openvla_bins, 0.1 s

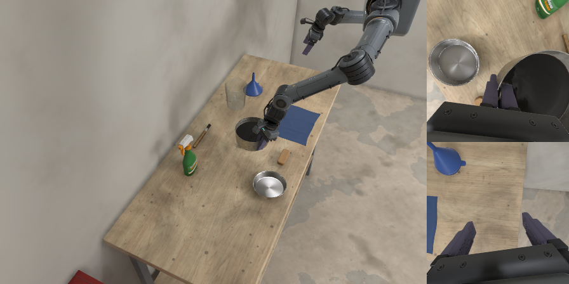R 523 -538 2058, -27 55 79, 20 -77 61, 94. L 204 17 1610, -26 69 67, -45 -70 55, 9. Base. Camera 1361, -5 -69 -73

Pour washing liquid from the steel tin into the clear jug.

128 128 128 128 128 128 255 124 120 133 127 131 131 0 128 128 128
